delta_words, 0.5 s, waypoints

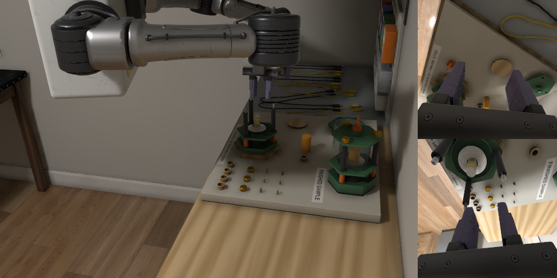R 113 510 1169, -7 97 -21, 95 0 -31, 31. L 183 554 1411, 0 100 0, 100 0 8, 61. Base. Camera 728, -3 48 88, 100 6 0

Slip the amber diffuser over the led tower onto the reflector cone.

R right 106 down 40 away 3 tipaway 9 cw 7 tipright 4 open 11 L right 0 B500500500
